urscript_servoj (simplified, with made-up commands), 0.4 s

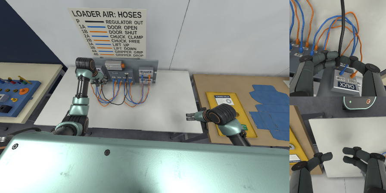R joints -25 39 139 30 -92 -63, 330 -299 184, 24 1 -97, -3 100 0, 22, tips 0 -20 129, 12 19 130, -12 19 130. L joints 21 18 94 14 -103 -70, 559 357 201, 22 7 -97, -35 94 -1, 5, tips 0 13 130, 12 -7 131, -12 -12 131. Torso joints 865. Base. Camera 119 3 790, 50 3 -87, 6 -100 0
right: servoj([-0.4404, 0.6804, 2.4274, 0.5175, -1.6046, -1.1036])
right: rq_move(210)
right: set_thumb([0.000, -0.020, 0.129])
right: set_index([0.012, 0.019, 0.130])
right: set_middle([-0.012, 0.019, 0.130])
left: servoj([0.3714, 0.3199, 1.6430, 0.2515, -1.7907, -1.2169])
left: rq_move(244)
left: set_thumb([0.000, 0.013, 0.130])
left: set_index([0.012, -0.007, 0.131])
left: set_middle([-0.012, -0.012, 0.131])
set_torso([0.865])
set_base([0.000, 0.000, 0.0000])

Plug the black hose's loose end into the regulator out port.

right: servoj([-0.4420, 0.6806, 2.4291, 0.5170, -1.6042, -1.1028])
right: set_thumb([0.000, -0.021, 0.129])
left: servoj([0.5888, 0.2161, 1.3986, 0.2158, -1.7503, -1.6283])
left: rq_move(255)
left: set_thumb([0.000, -0.001, 0.121])
left: set_index([0.012, 0.005, 0.124])
left: set_middle([-0.012, 0.001, 0.124])
set_base([0.000, 0.000, 0.0001])
